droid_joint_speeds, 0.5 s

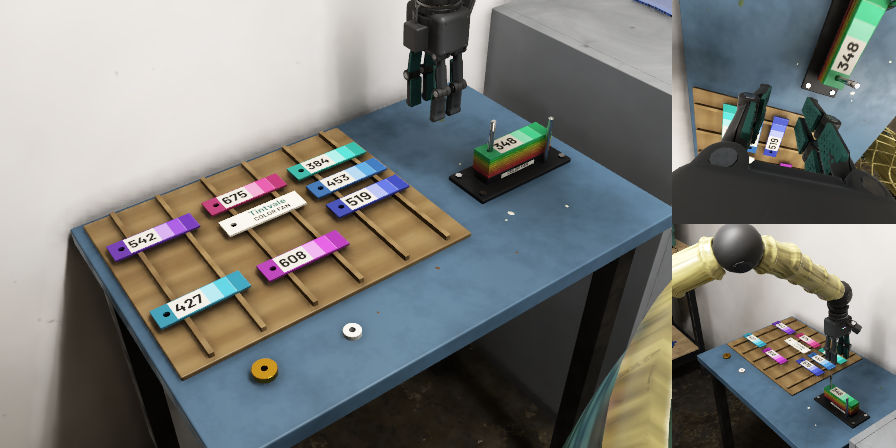R joints 133 49 9 86 -52 -53 106, 741 -613 913, -1 1 -100, -98 21 1, 43. Torso joints 661. Base. Camera 133 187 1500, 55 -53 -64, -71 -70 -3

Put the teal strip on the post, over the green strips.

[-0.41, -0.28, 0.28, -0.30, 0.17, 0.02, 0.06, 0.61, 0.003, 0.000, 0.000, 0.000]
